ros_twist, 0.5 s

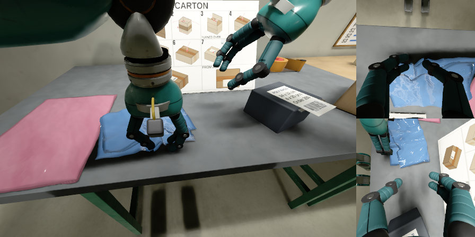R 452 -154 134, 18 53 -83, 98 0 21, 55, tips 0 -37 145, 12 36 147, -12 36 147. L 368 5 16, 0 -1 -100, 0 100 -1, 27, tips 0 22 144, 12 -22 146, -12 -21 145. Base. Head -7 40. Camera 191 -11 235, 76 -9 -65, -12 -99 0

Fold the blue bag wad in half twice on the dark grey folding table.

right_twist: {linear: {x: 0.000, y: 0.000, z: 0.000}, angular: {x: 0.00, y: 0.00, z: 0.00}}
right_gripper: {position: 0.055}
right_thumb: {thumb_x: 0.000, thumb_y: 0.000, thumb_z: 0.000}
right_index: {index_x: 0.000, index_y: 0.000, index_z: 0.000}
right_middle: {middle_x: 0.000, middle_y: 0.000, middle_z: 0.000}
left_twist: {linear: {x: -0.001, y: 0.000, z: 0.002}, angular: {x: 0.00, y: 0.00, z: 0.00}}
left_gripper: {position: 0.000}
left_thumb: {thumb_x: 0.000, thumb_y: -0.049, thumb_z: -0.020}
left_index: {index_x: 0.000, index_y: 0.041, index_z: -0.014}
left_middle: {middle_x: 0.000, middle_y: 0.038, middle_z: -0.014}
cmd_vel: {linear: {x: 0.000, y: 0.000}, angular: {z: 0.000}}
head: {pan: 0.00, tilt: 0.00}
